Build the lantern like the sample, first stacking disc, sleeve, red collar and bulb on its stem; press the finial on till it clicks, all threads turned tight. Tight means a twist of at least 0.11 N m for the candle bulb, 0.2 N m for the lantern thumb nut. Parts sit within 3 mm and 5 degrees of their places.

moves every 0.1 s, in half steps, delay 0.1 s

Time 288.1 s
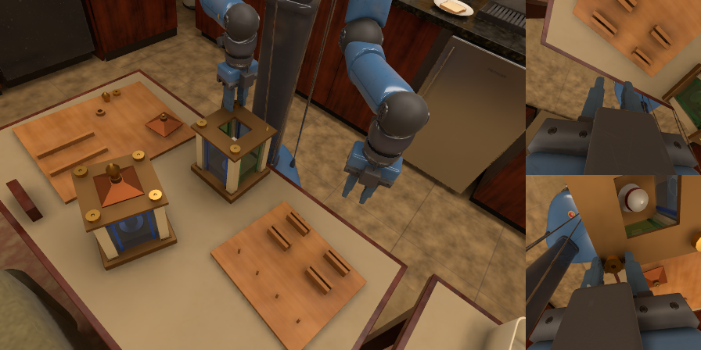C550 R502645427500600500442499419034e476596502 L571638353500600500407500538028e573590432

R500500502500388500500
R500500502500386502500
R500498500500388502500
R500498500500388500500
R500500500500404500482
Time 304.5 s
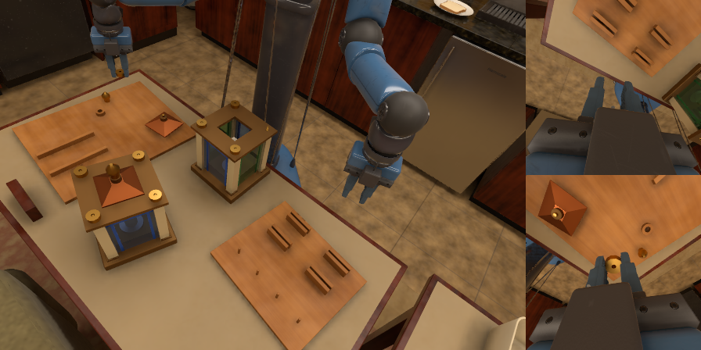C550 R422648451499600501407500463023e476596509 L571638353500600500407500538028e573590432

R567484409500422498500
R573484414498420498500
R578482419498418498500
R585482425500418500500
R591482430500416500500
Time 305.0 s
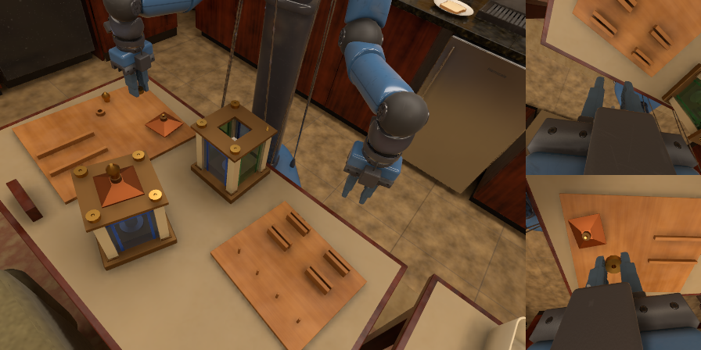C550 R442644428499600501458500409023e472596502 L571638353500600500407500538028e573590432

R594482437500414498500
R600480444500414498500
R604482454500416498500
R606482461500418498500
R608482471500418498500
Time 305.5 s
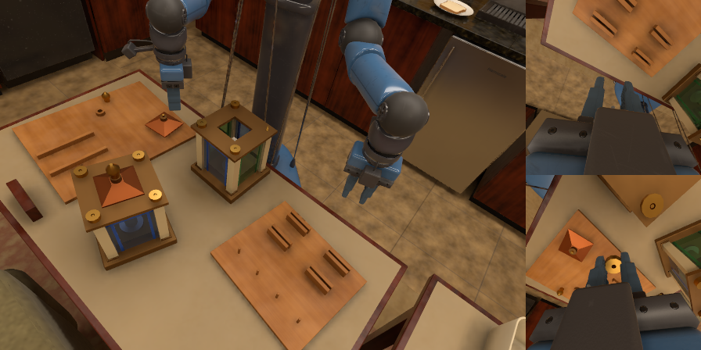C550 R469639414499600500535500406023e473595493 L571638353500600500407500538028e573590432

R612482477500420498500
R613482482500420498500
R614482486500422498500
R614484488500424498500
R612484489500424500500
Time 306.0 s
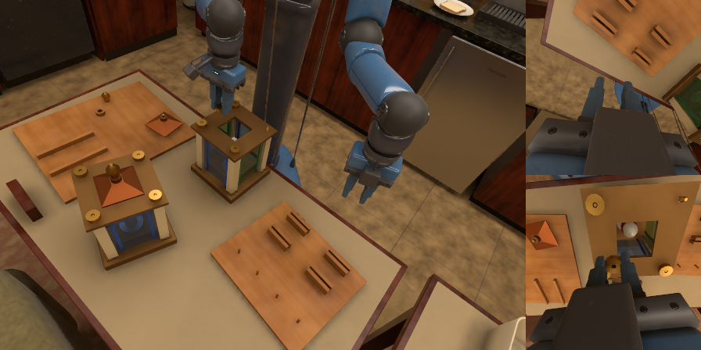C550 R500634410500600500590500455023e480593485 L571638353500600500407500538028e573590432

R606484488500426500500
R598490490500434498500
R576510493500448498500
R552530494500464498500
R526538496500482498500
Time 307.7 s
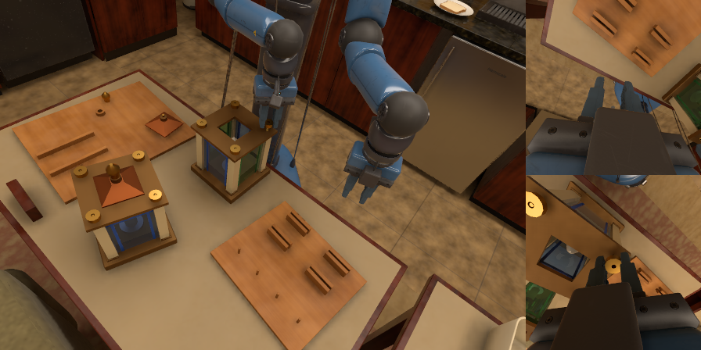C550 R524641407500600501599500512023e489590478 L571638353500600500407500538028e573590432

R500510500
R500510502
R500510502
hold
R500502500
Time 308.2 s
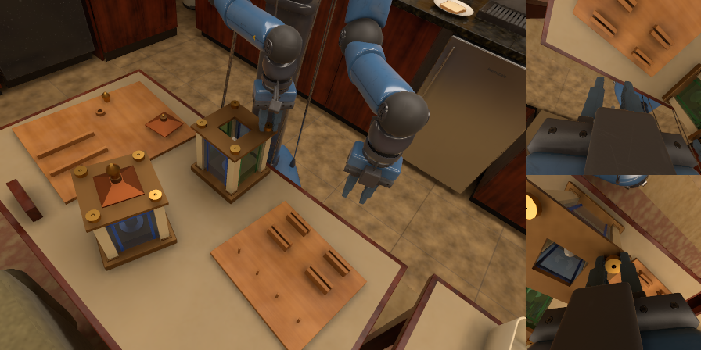C550 R524644407500600501599500512023e489590478 L571638353500600500407500538028e573590432

hold
hold
R500502500500548500500
R500502500500594500500
R500502500500610500500
R498502500500612502500
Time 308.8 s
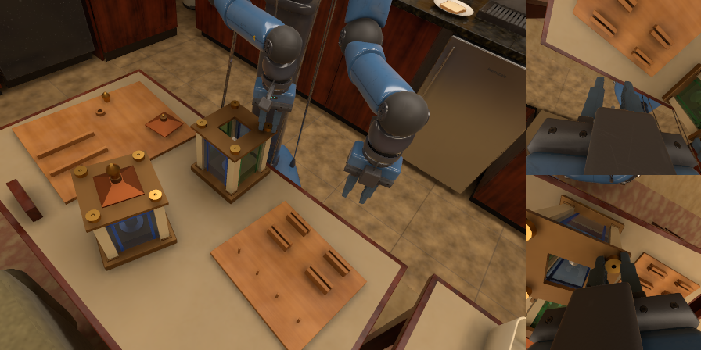C550 R524644407500600501595500468023e488590478 L571638353500600500407500538028e573590432

R498502500500612502500
R498502500500614500500
R498502500500614502500
R498502500500612502500
R498502500500612500500
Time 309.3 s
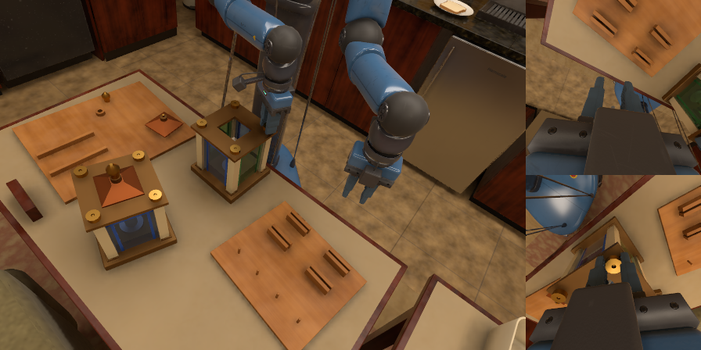C550 R525644407500600500519500402023e489590478 L571638353500600500407500538028e573590432

R498502500502614500500
R498502502502614502500
R498502502500612502500
R498500502502612500500
R498500502502612500500
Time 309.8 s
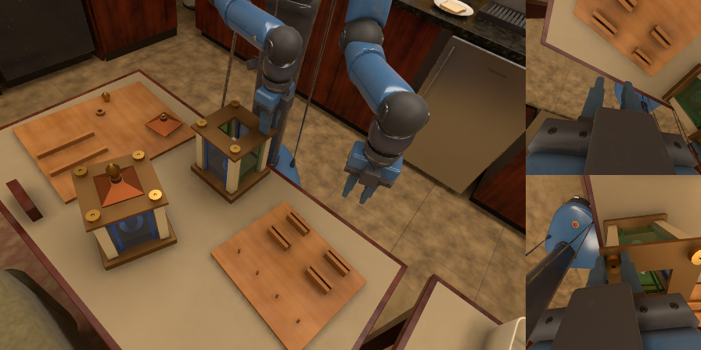C550 R524644407500600500424500436023e489590478 L571638353500600500407500538028e573590432

R498500502500612500500
R498500502500612500500
R498500502502612500500
R498500502502612500500
R500500502502612500500
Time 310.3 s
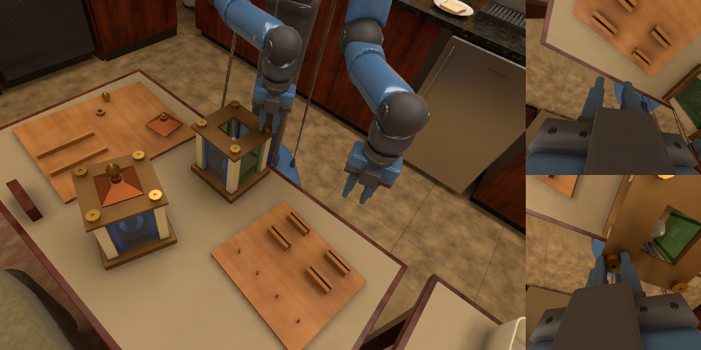C550 R524644407500600500406500535023e488590478 L571638353500600500407500538028e573590432

R500500502502612500500
R500500502500610500500
R500500502500612500500
R500500502502612500500
R500500502502612500500
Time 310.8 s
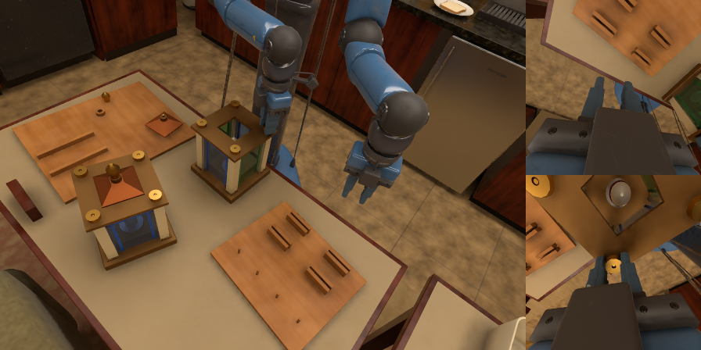C550 R524644407500600500485500599023e488590478 L571638353500600500407500538028e573590432

R500500502500612500500
R500500502500604500500
R500500502502564500500
R500500500502522500500
R500500500500504500500
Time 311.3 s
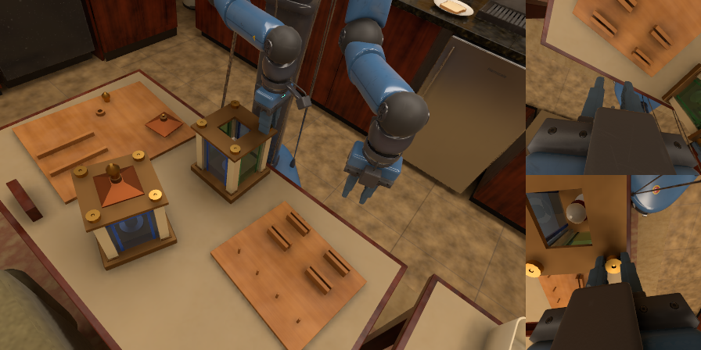C550 R524644407500600500561500579023e488590478 L571638353500600500407500538028e573590432

hold
hold
R500500500500500500511
hold
hold
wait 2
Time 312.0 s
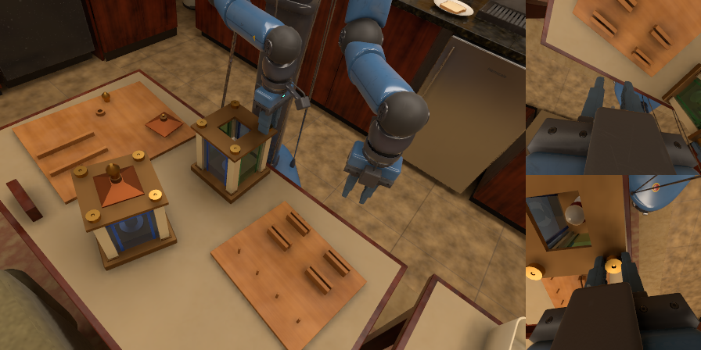C550 R524644407500600500562500579034e488590478 L571638353500600500407500538028e573590432

hold
R500500502500492500500
R500500502500452500500
R500498500500410500500
R500498500500390500500
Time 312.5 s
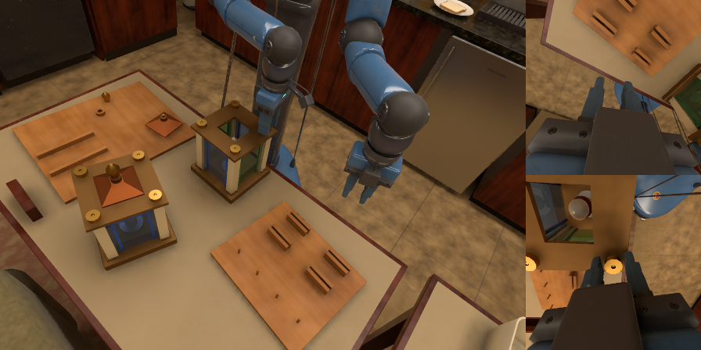C550 R524644407500600500531500595034e488590478 L571638353500600500407500538028e573590432

R500500500500388500500
R500500500500388500500
R500500500500386500500
R500500500500386500500
R500500500500388500500
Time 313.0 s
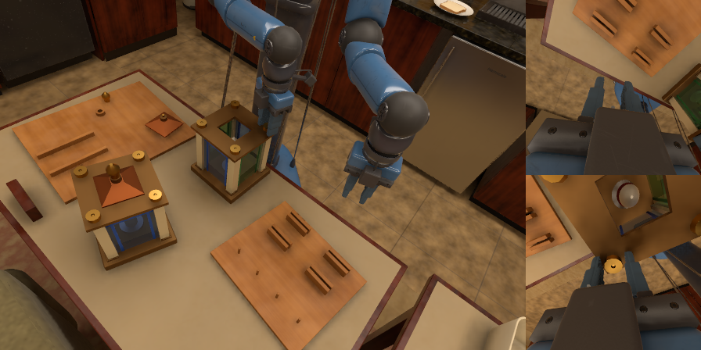C550 R524644407500600500431500573034e488590478 L571638353500600500407500538028e573590432

R500498500500388500500
R500498500502386500500
R500500500502386500500
R500500500500388500500
R500500500500388498500
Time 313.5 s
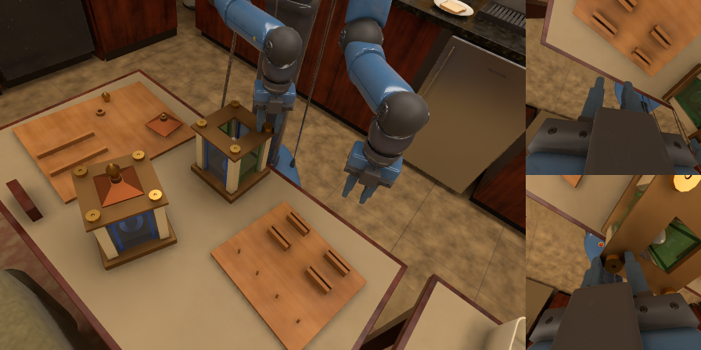C550 R524644407500600501403500475034e489590478 L571638353500600500407500538028e573590432

R500500502500386498500
R500498502500386500500
R500498500498386500500
R500500500500388500500
R500500500500388500500
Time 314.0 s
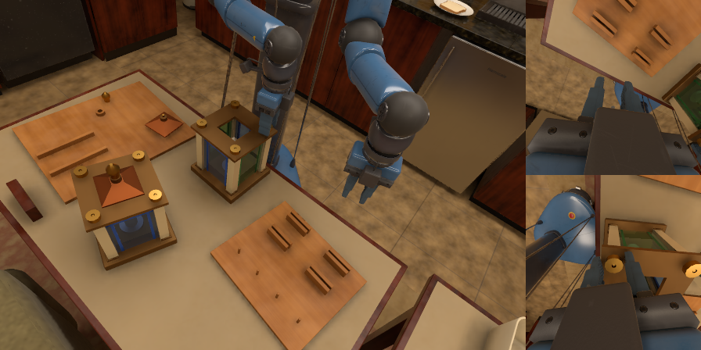C550 R524644407500600501476501403034e489590478 L571638353500600500407500538028e573590432

R500500500500386500500
R500500500500386500500
R500498500500388500500
R500498500500396498482
R500500502500434498500
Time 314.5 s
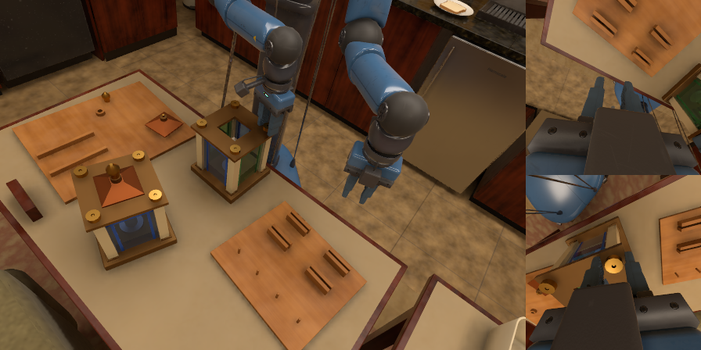C550 R524644407500600501572500431034e489590478 L571638353500600500407500538028e573590432

hold
hold
hold
hold
R498500500500508502500
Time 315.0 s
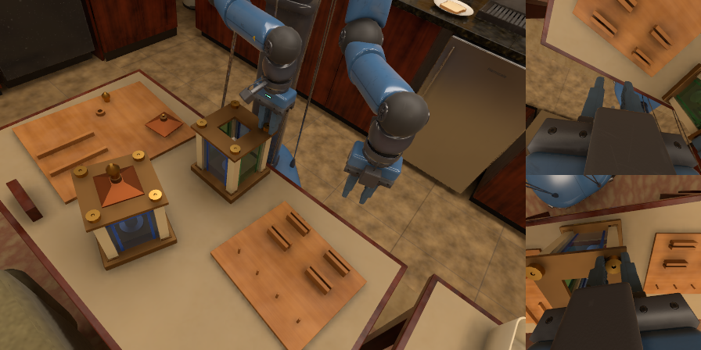C550 R524644407501600500579500438023e488590478 L571638353500600500407500538028e573590432

R498500500500546502500
R498500500500590500500
R498500500500610500500
R498500500500612502500
R498500500500612502500
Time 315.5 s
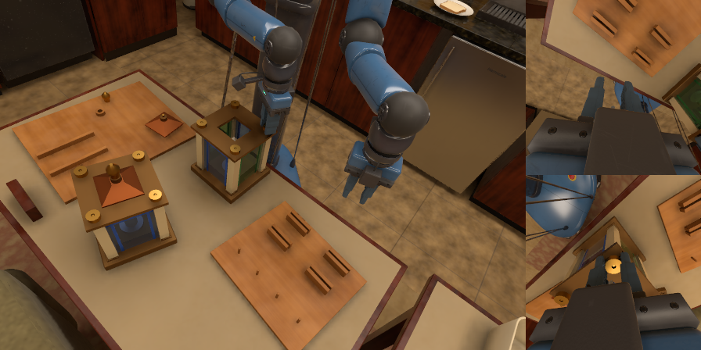C550 R525644407500600500513500401023e488590478 L571638353500600500407500538028e573590432

R498500500500612500500
R498500502500614500500
R498500502502614500500
R498500502502612500500
R498500502502614500500
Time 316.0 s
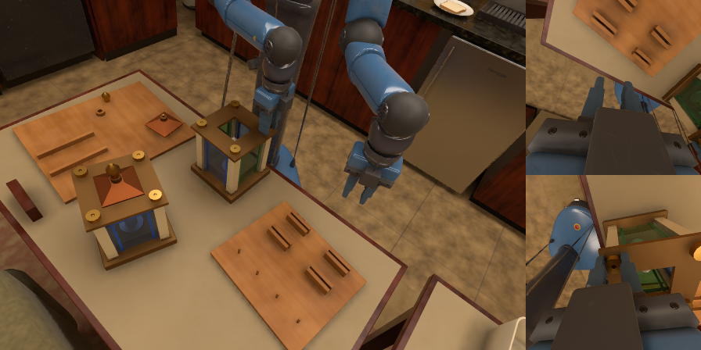C550 R524644407500600500413500450023e488590478 L571638353500600500407500538028e573590432

R498500502502614500500
R498500502502612500500
R498500502502612500500
R498500502502614500500
R498500502502614500500
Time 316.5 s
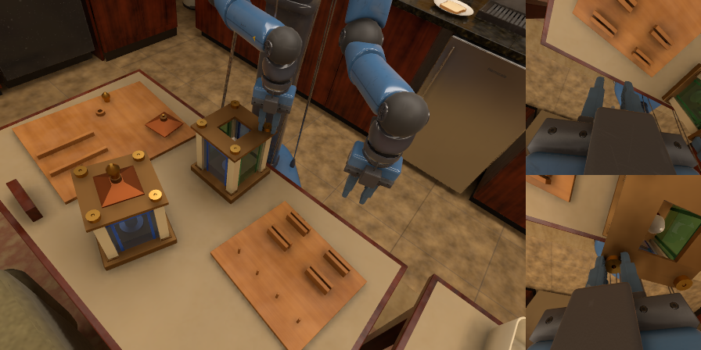C550 R524644407500600500410500543023e488590478 L571638353500600500407500538028e573590432

R500500502502614500500
R500500502500612500500
R500500502500612500500
R500500502502612500500
R500500502502614500500
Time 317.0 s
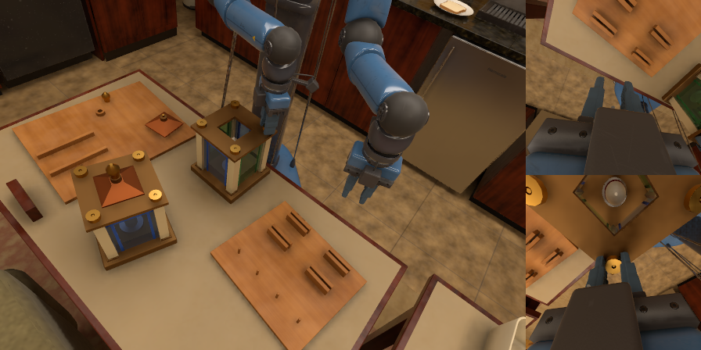C550 R524644407500600500494500600023e488590478 L571638353500600500407500538028e573590432

R500500502500614502500
R500500502500604502500
R500500502502566500500
hold
R500498500500504500500
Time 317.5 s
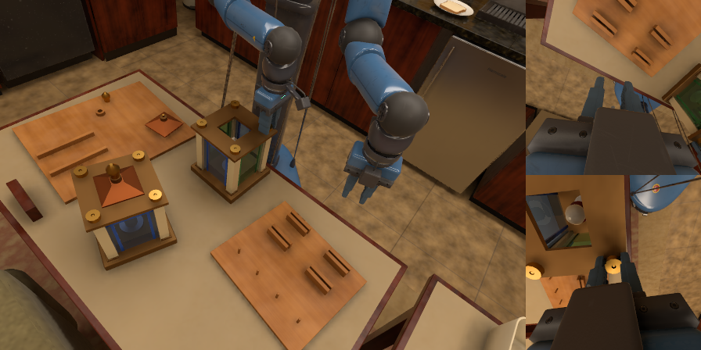C550 R524644407500600500562500579023e488590478 L571638353500600500407500538028e573590432

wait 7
R500496500500500500511
hold
hold
hold
hold
R500500502
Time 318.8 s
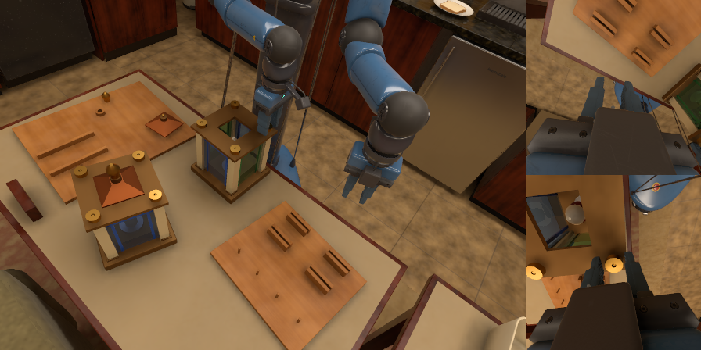C550 R524644407500600500562500578034e488590478 L571638353500600500407500538028e573590432

R500502502500474500500
R500502500500428500500
R500500500500398500500
R500498500500388500500
R500498502500388500500
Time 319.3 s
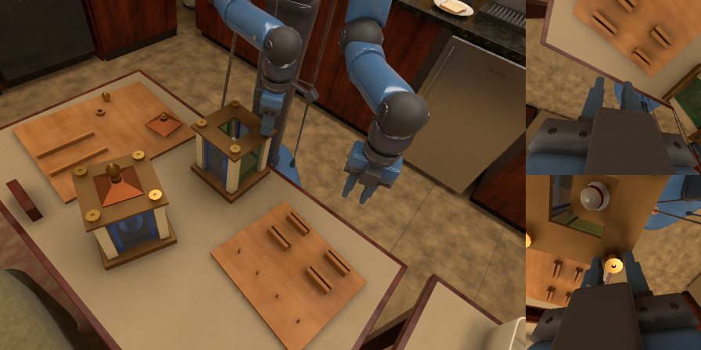C550 R524644407500600500489500599034e488590478 L571638353500600500407500538028e573590432

R500500502500386500500
R500500500500386500500
R500500500500388500500
R500500500500388500500
R500500500500386500500
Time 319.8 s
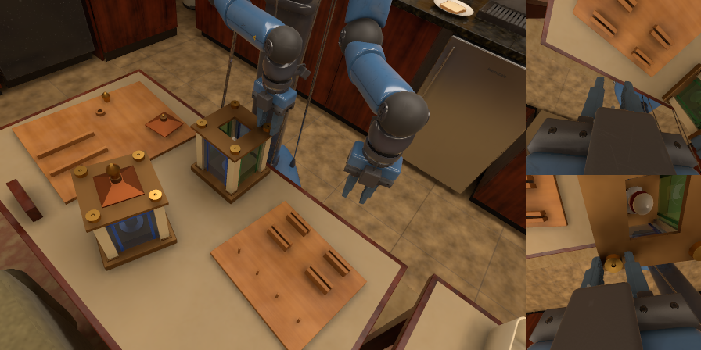C550 R524644407500600500412500548034e488590478 L571638353500600500407500538028e573590432

R500500500500386500500
R500498500500388500500
R500498500500388500500
R500500500500386500500
R498500500500386500500
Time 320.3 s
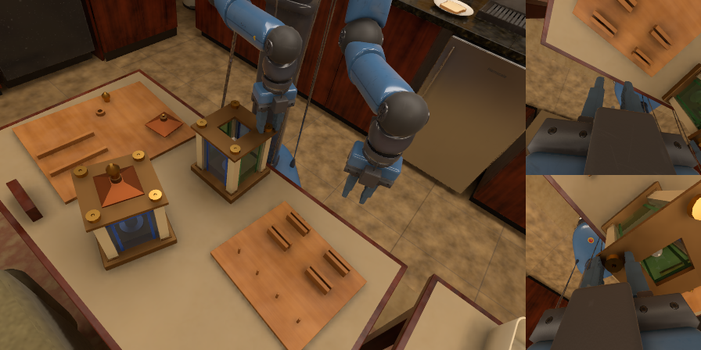C550 R524644407500600500416500445034e489590478 L571638353500600500407500538028e573590432

R500498500500388500500
R500500502500388500500
R500500502500386500500
R500500500500388500500
R500498500500388500500
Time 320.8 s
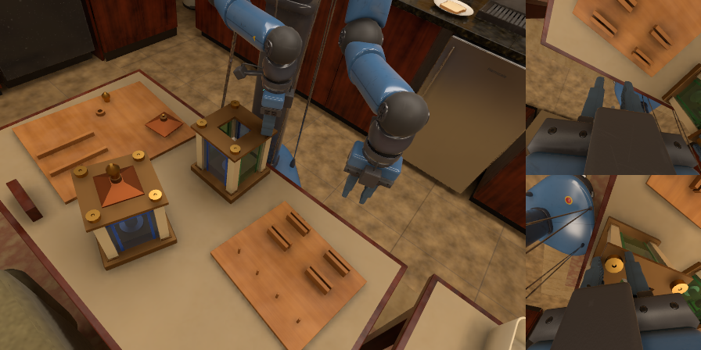C550 R524644407500600501508501400034e489590478 L571638353500600500407500538028e573590432

R500498500500388500500
R500500500500386500500
R500500500500412500481
R500500500500458500500
hold
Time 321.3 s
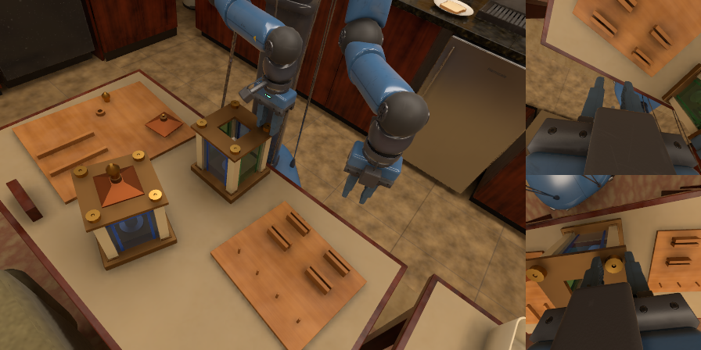C550 R524644407500600501579501438027e489590478 L571638353500600500407500538028e573590432

hold
hold
hold
R500498500500526500500
R500498500500572500500
R500498500500602500500
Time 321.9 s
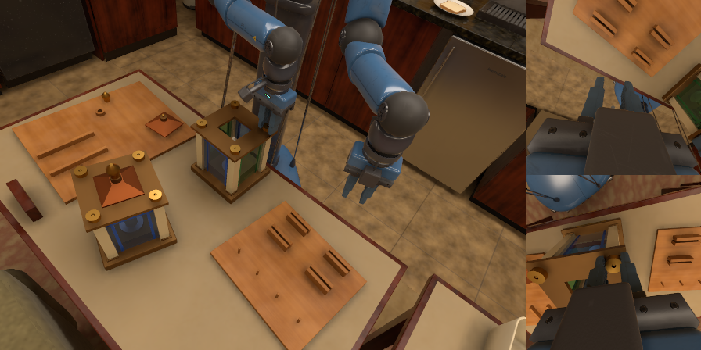C550 R524644407500600501561501421023e489590478 L571638353500600500407500538028e573590432

R500498500500610500500
R500498500500612500500
R500498500500614500500
R500498502500614500500
R500498502500612502500
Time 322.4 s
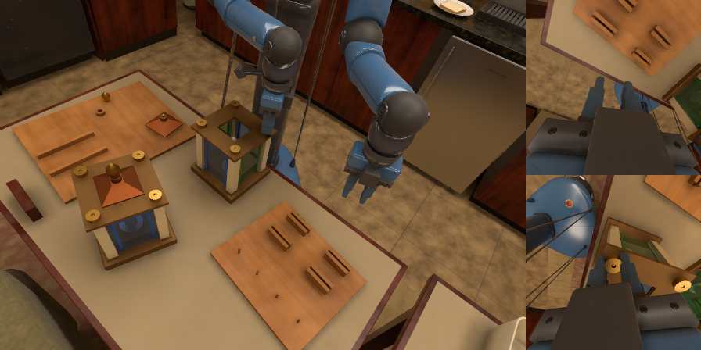C550 R524644407501600501460501408023e488590478 L571638353500600500407500538028e573590432

R500498502500612502500
R500498502500614500500
R500498502500614500500
R500498502500614502500
R500498502500612502500
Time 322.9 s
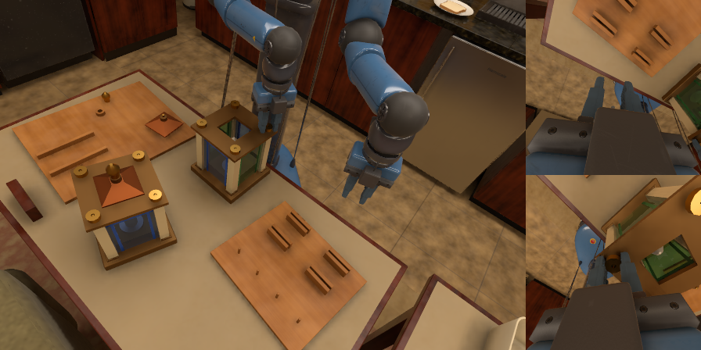C550 R524644407500600500400500491023e488590478 L571638353500600500407500538028e573590432

R500498502500612500500
R500498502500614500500
R500498502500614500500
R500498502500614500500
R500498502500612500500
